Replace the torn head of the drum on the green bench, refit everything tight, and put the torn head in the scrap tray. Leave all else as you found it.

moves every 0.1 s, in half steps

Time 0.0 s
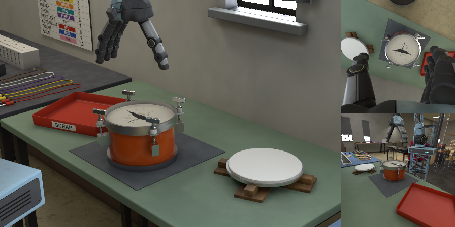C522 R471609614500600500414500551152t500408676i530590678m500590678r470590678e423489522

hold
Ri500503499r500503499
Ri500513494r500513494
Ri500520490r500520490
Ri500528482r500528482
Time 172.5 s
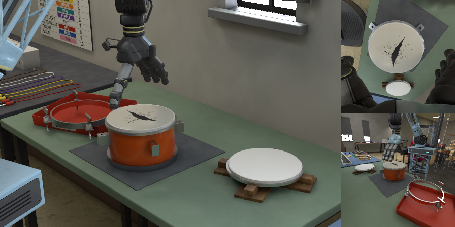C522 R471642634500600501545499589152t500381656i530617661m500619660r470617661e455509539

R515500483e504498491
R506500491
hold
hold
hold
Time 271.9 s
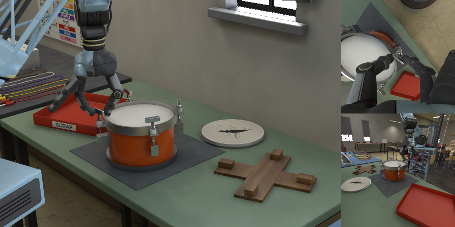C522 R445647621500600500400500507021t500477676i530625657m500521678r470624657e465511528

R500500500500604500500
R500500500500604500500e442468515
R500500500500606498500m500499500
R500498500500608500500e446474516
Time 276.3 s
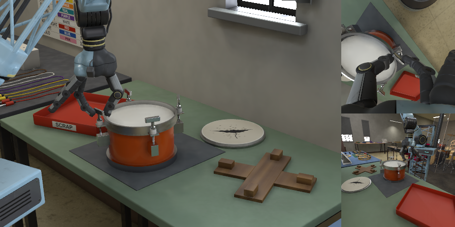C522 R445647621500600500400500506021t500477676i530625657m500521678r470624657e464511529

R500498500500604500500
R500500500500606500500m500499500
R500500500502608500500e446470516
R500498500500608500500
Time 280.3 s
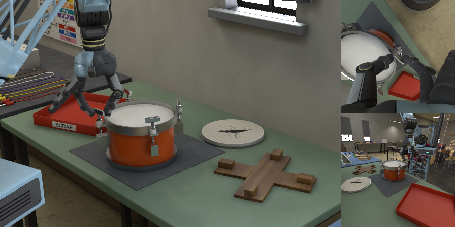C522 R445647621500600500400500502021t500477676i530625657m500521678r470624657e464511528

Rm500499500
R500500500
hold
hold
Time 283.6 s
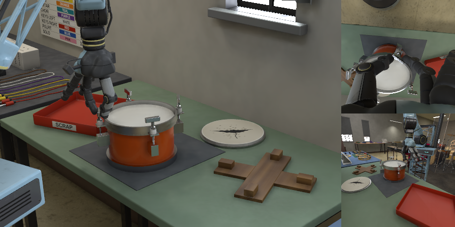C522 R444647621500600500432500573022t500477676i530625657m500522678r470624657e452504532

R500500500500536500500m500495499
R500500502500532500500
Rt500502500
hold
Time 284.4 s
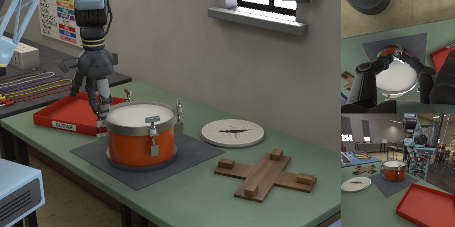C522 R444647621500600500454499589025t500475677i530625657m500523679r470624657e448502533

Rt500505499
Rm500491497
Rt500507498m500490497
Rt500508498m500489497
R502500502500508500500m500488497
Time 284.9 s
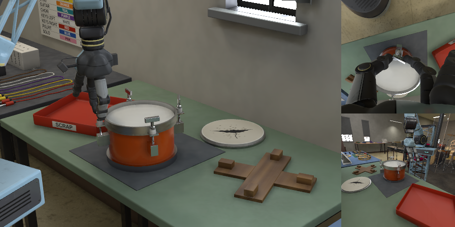C522 R444647621500600500459500591027t500474677i530625657m500524679r470624657e447502534

R502500502500518500500t500509497
R504500501500520500500m500487496
R504500501t500510497m500486496
Rt500511496m500485495
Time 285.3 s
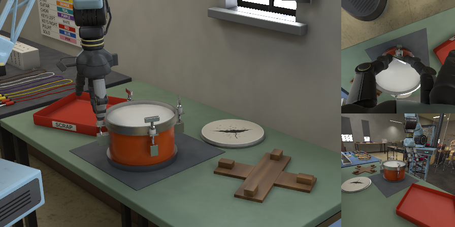C522 R444647621500600500467500594028t500474677i530625657m500525679r470624657e446501534

Rt500512496m500484495
Rm500483495
Rt500513496m500482494
R506500501500506500500m500481494
R506500501500510500500t500514496
R506500501500514498500t500514495m500480493
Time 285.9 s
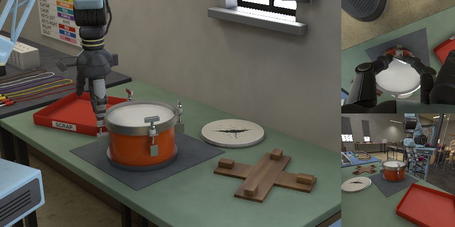C522 R444647621499600500469500595028t500474677i530625657m500525679r470624657e446501534

R506500501500512498500t500515495m500479493
Rm500478493
Rt500515494m500477492
Rt500516494m500476491
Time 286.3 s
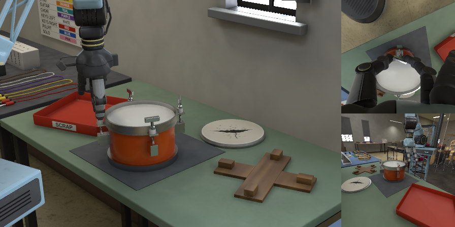C522 R444647621500600500473500596028t500475676i530625657m500526679r470624657e445501534

Rm500475491
R506500499500508500500t500516494m500474491
R506500499500518500500t500517494m500473490
R506500501500520500500m500472490
R506500501500514498500m500473490
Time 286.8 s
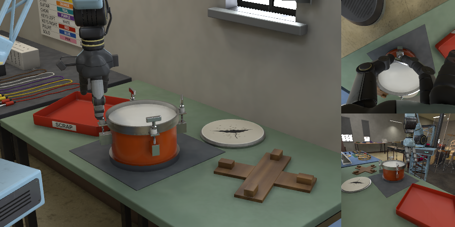C522 R444647621499600500480500598009t500481675i530625657m500513676r470624657e444501534

hold
Rt500508496m500490495
Rt500507497m500493496
Rt500505498m500496498
R504498501500502500500t500504499m500498499
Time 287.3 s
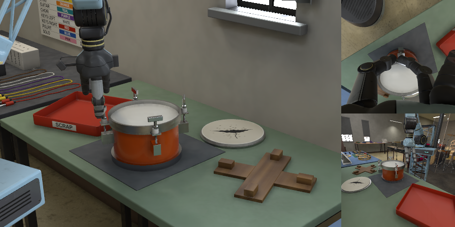C522 R444647621500600500482500598001t500484674i530625657m500509674r470624657e443500535

R504498501500510500500t500502499m500500499e504500499
R502500502500518500500t500501500m500502501
Rt500500499m500504502
R504500501502506500500t500499500m500506502
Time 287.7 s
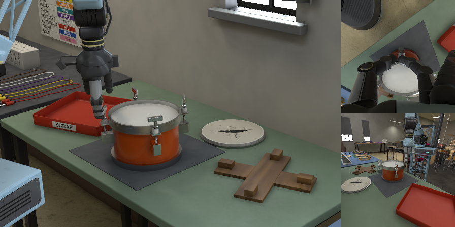C522 R444647621500600499491500600004t500483674i530625657m500510674r470624657e443500535

R504500501t500498501m500507503
Rt500497501m500509503
Rt500496501m500510503
R502500502500506500500t500496501m500509502
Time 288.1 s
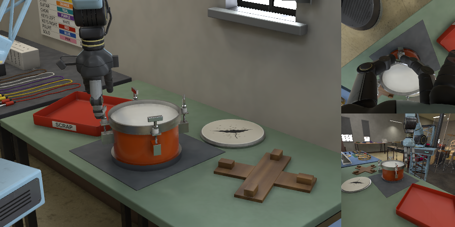C522 R444647621500600500491500600013t500481675i530625657m500517677r470624657e443500535

R502500500500514500500m500507502
R502500500500516500500
Rm500504502
Rm500504501
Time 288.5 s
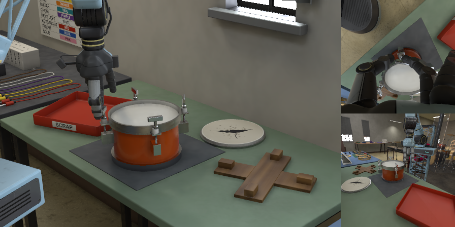C522 R444647621500600500499500600019t500478675i530625657m500521678r470624657e442500535

hold
Rm500503501
R502500500498502500500
R502500500498510500500
R502502502500518500500m500502501
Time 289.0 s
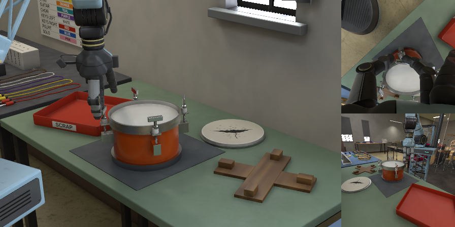C522 R444647621500600500503500600020t500478675i530625657m500522678r470624657e442500535

R504502501500516500500
hold
hold
R506500499500520500500
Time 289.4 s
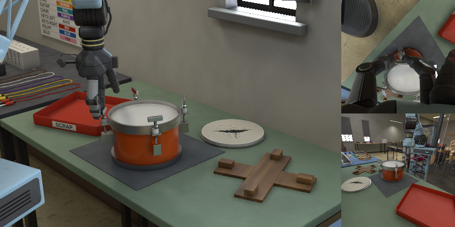C522 R444647621499600500509500600020t500478675i530625657m500521678r470624657e441499536

R506500499500536500500
R506500499500532498500m500502500
hold
hold
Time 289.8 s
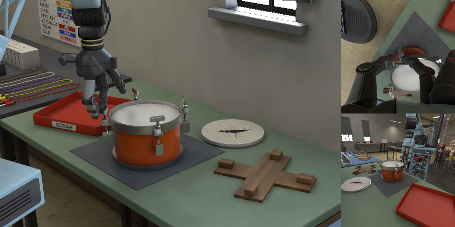C522 R444647621500600500526500597019t500478675i530625657m500520678r470624657e438498537

hold
R506500499500520500500
R506500499500536500500
R506500499500532500500m500504501
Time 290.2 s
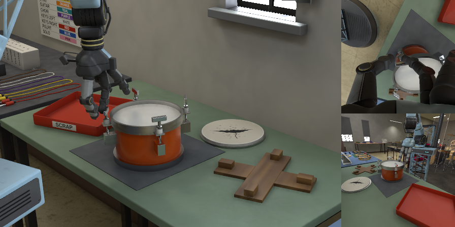C522 R444647621500600500536500593017t500478675i530625657m500519677r470624657e437498537

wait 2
Rm500506502
hold
R506500499500506500500m500507502
R506502499500516500500
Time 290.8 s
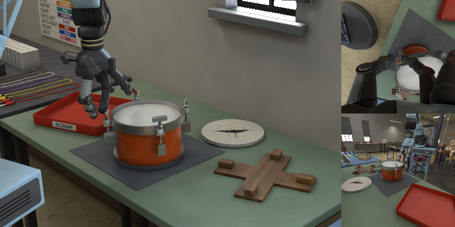C522 R444647621500600500542500591017t500478675i530625657m500519678r470624657e436498537

R506502499500518500500m500507502
R508502499500512500500m500508502
hold
Rm500509502
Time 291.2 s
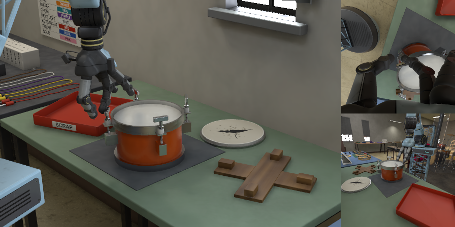C522 R444647621500600500549500587017t500478675i530625657m500519678r470624657e435498538

hold
R506502499500504500500
R506500499500512500500m500510503
R506500499500520500500
Rm500510503
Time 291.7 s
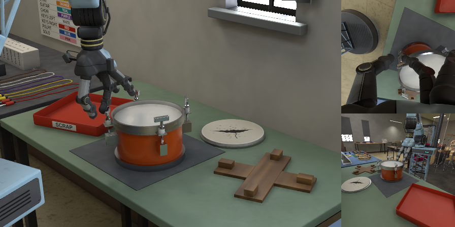C522 R444647621500600500555500584018t500478675i530625657m500520678r470624657e434497538

Rm500510502
R508502499
hold
Rm500510502
R508502499500508500500
R508502499500518500500
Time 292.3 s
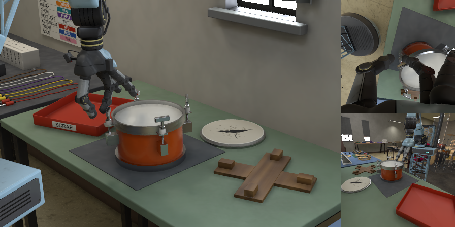C522 R444647621500600500559499581018t500478675i530625657m500520678r470624657e434497538

R508502499498518500500m500511502
R506502501498512500500
R506502501
hold
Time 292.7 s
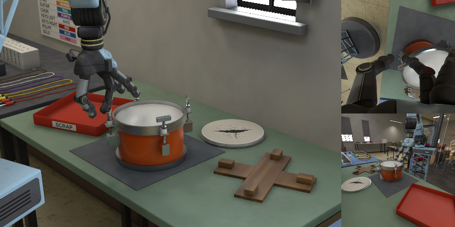C522 R444647621500600500564500577018t500478675i530625657m500520678r470624657e433497539

hold
R506502499500520502500e504502499
R506502499500536502500
R506502499500532500500m500512503
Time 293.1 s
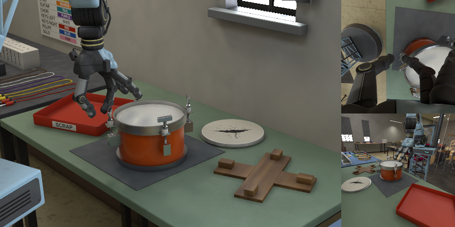C522 R444647621500600500574500567019t500478675i530625657m500520678r470624657e433497538

hold
hold
R508502497
hold
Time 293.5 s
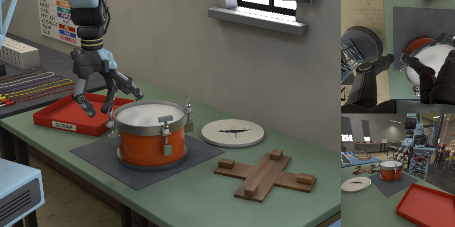C522 R444647621500600500576500565019t500478675i530625657m500521678r470624657e432497539

hold
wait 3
R506502499500510502500
R506502499500520502500
hold
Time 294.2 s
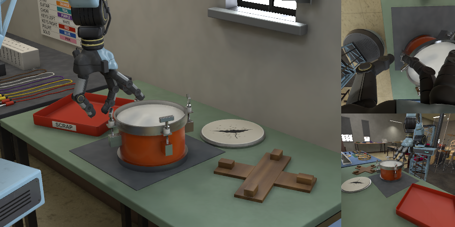C522 R444647621500600501581500559020t500478675i530625657m500521678r470624657e431497539

R506502499498508500500m500510503
hold
hold
R506504497m500510502
R506504497500506500500
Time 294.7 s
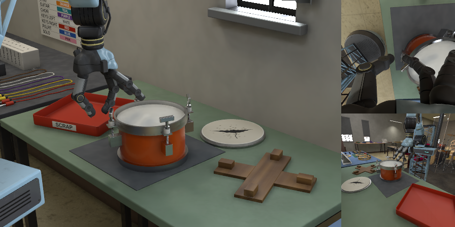C522 R444647621500600500582500558020t500478675i530625657m500521679r470624657e431497539

R506504497500516500500m500509502
R506504497500518500500
hold
Rm500509501
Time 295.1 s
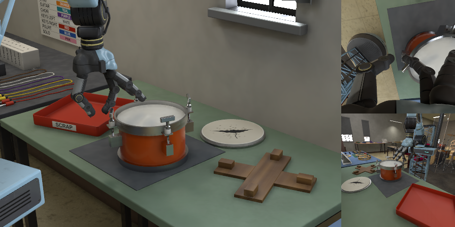C522 R444647621500600500586499551020t500478675i530625657m500521679r470624657e430496539

hold
hold
R506502497498512502500
R506502497498520502500m500508502
R506502497500516500500
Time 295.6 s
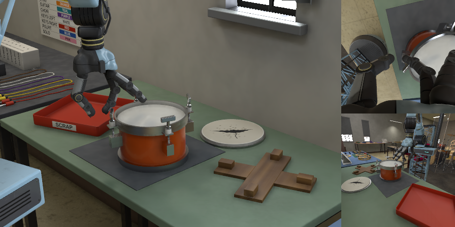C522 R444647621500600500588500547020t500478675i530625657m500521678r470624657e430496540

hold
R505502495500502500500
hold
hold
hold
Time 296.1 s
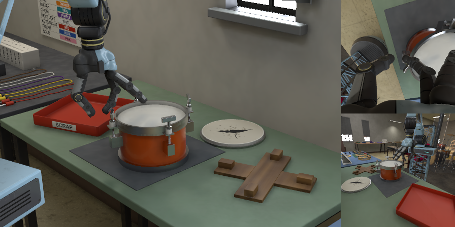C522 R444647621500600500590500543020t500478675i530625657m500521678r470624657e429496540

R506502497500510500500
R506502497500518500500m500507502
R504502497500516500500
hold
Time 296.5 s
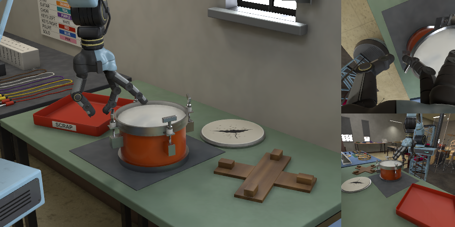C522 R444647621501600500594499535020t500478675i530625657m500522678r470624657e428496540

hold
R505490495498466502500m500506502
R508476497498434502500e522498476
R520464500500428500500m500503501e527498471
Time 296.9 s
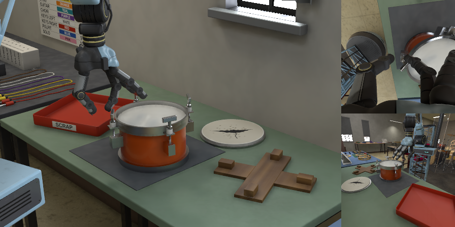C522 R445644621500600500580500560025t500478675i530625657m500527680r470624657e430496538

R536464508500440500500m500496499e528500476
R562474515500436500500m500494498e545512488
R585486519498426500500
R597494521498418500500
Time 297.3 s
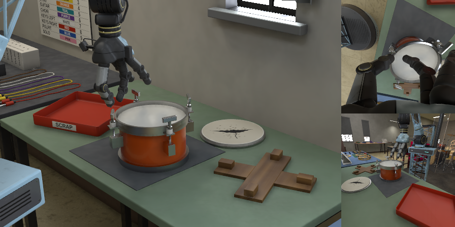C522 R458639624500600500544500590020t500478675i530625657m500522678r470624657e438498535

R600498522500416500500
R602502524500414500500
R604502524500414500500e588548494
R602502524500414500500e588554492
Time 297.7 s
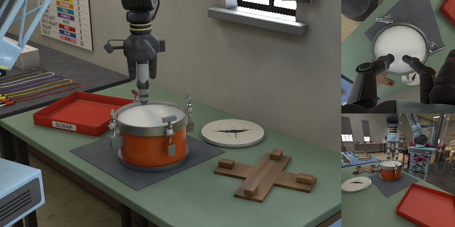C522 R478639629499600499486500599020t500478675i530625657m500521678r470624657e455506534

R602502522500414500500e584556491
R600502522502414498500e578558492
R598500523502414498500
R597500521500418500500
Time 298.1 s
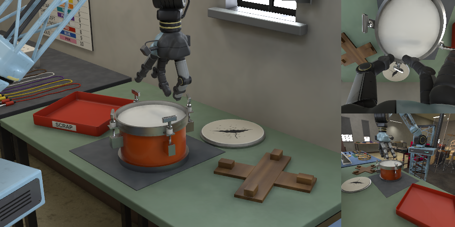C522 R496639632500600500438500579020t500478675i530625657m500521678r470624657e471518532

R585500519500428500500
R568504516500442498500
R538502509502464498500
R515500503
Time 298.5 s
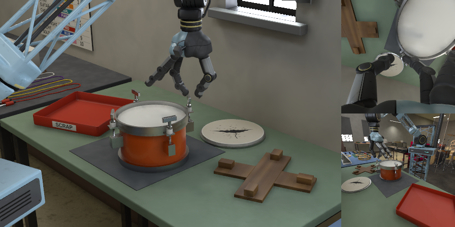C522 R510640636499600500411499546020t500478675i530625657m500521678r470624657e481527532

hold
hold
hold
hold
R497498507500494500500
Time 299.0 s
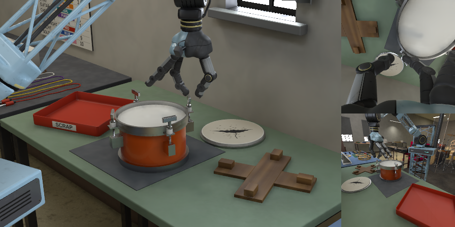C522 R510639635500600500411500546020t500478675i530625657m500521678r470624657e481527532

R494496513500486500500
R492496524500472500500
R489496528500464500500
R489498530500462500500
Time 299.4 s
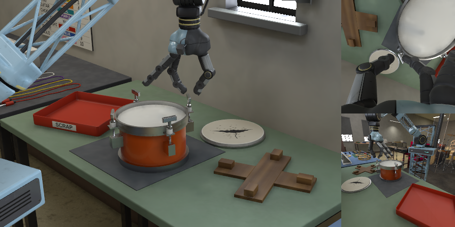C522 R509639639500600500405500531020t500478675i530625657m500521678r470624657e482530534

R491498528500466500500e511522516
R493502518500478500500e510518510
R498506509e505510505
R498504502e502502502
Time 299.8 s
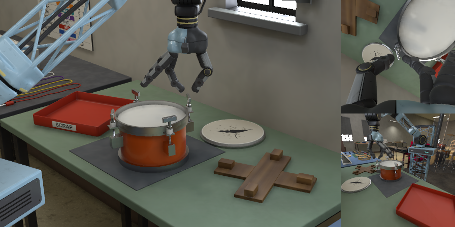C522 R508639643500600500401500515020t500478675i530625657m500521678r470624657e483533536

hold
hold
hold
hold
R500516498500508500500
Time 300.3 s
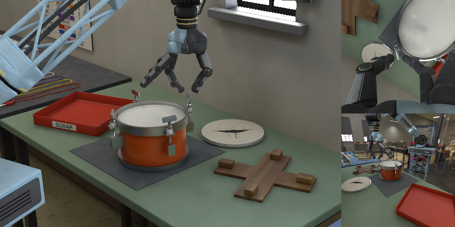C522 R508639644500600500401500515020t500478675i530625657m500521678r470624657e483533536

R501530496500522500500
R502536498500550500500
R500528498500578500500
R498518500500594500500e475484521
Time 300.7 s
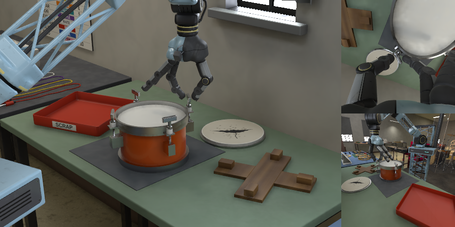C522 R508645643500600500411500545020t500478675i530625657m500521678r470624657e482532539

R498508500500598500500e473480519
R500502498500600500500t500499500e471478520
R500498498500600500500
R500498500500600500500
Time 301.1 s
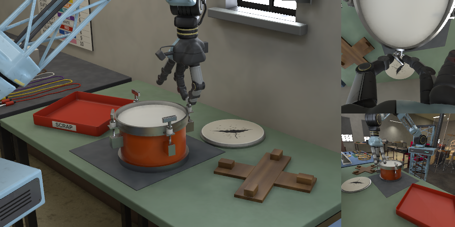C522 R508646643500600500460500592021t500477676i530625657m500521678r470624657e476528543

R500500500500600500500t500500501
R498500500500600500500e467482520
R498500498500600500500
R500500500500600500500t500501500
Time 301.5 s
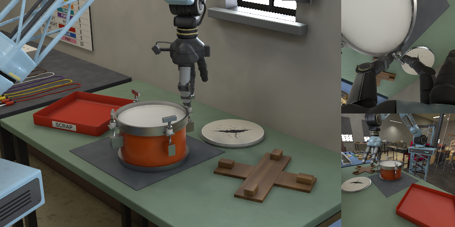C522 R508647643500600500529500596022t500476676i530625657m500521678r470624657e469524547

R500498500500600500500m500499500
R500498500500598500500e469486522
R500498500500598498500
R500492500500552498500
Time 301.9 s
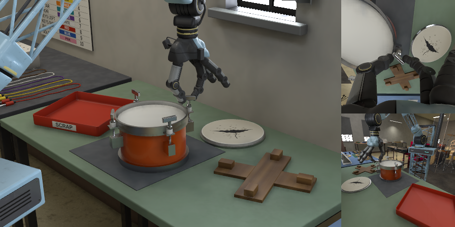C522 R508646643500600500583500556022t500477676i530625657m500522678r470624657e462521552

R498482500500478500500
R502472498500422500500
R504470497500402500500e528504466
R498472500500400500500e531506468
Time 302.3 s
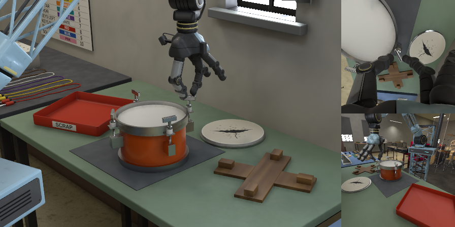C522 R508642643500600500560500580021t500477676i530625657m500521678r470624657e464521549

R500482500500400500500e533512471
R502492500498400500500e532516478
R500500500498400500500
R500500500500402500500
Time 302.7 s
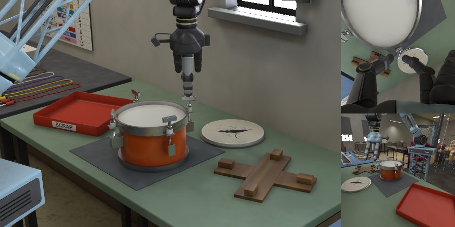C522 R508639643500600500494500600021t500477676i530625657m500521678r470624657e470523544

R500500500500402500500
R502500500500402500500
R500500500498402500500e537526479
R500500498500404500500
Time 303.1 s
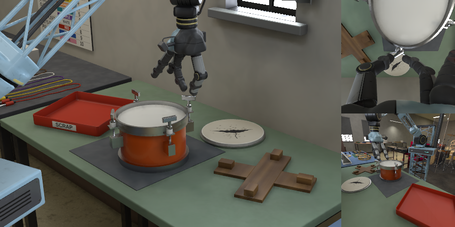C522 R508640643500600500432500573021t500477676i530625657m500521678r470624657e477527540

R500500500500404500500
R500502500500402500500
R498500502498402500500
R500500498498402500500e534532484
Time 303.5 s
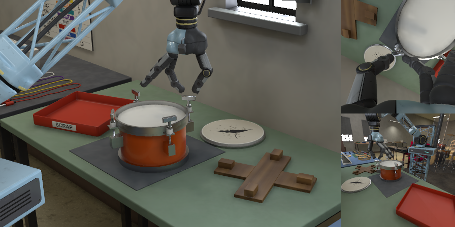C522 R508639643500600500401500514021t500477676i530625657m500521678r470624657e483532536

R500500500500404500500
R502508500500404500500
R500518500500404500500
R498530500498414500500
